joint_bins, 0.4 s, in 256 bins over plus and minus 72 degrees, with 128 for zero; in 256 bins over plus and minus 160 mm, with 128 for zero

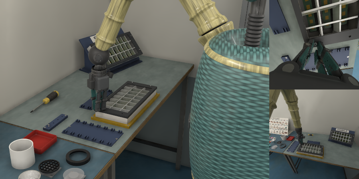R joints 146 15 -4 124 -24 -21 -37, 598 -317 71, 2 3 -100, -74 67 1, 14. Torso joints 593. Base. Camera 185 1008 790, 17 -89 -42, -98 -20 2

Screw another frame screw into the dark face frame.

128 124 128 128 129 127 130 29 128 128 128 128
